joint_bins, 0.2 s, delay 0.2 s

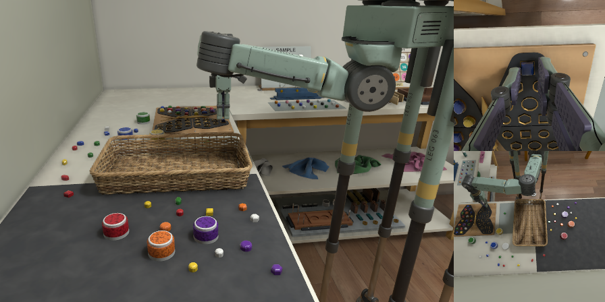R joints 24 101 93 97 79 86 78, 384 -504 49, 0 0 -100, 31 95 0, 21. Torso joints 610. Base. Camera 868 635 437, -37 -84 -40, -92 40 0

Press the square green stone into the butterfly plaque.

103 127 123 145 129 129 162 56 128 128 128 128
